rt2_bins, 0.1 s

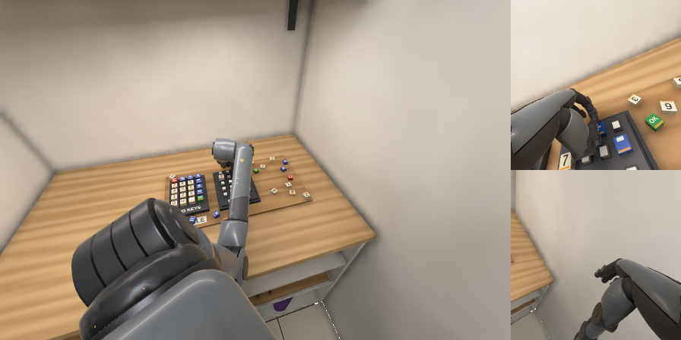R 448 -55 409, 0 1 -100, 100 -1 0, 96, tips 17 -13 122, 29 106 123, 6 107 125, -18 107 121. L 442 613 40, 20 -7 -98, -24 -97 2, 0, tips 19 -45 102, 25 -57 108, 6 -45 64, -13 -42 57. Base. Head 50 42. Camera 103 63 607, 48 57 -67, 76 -65 0

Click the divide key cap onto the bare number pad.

0 128 128 128 128 128 128 0 128 128 128 128 128 128 128 128 128 128 128 128 128 127 132 128 128 128 254 127 128 128 128 128 128 128 128 129 128 128 129 128 128 128 128 128
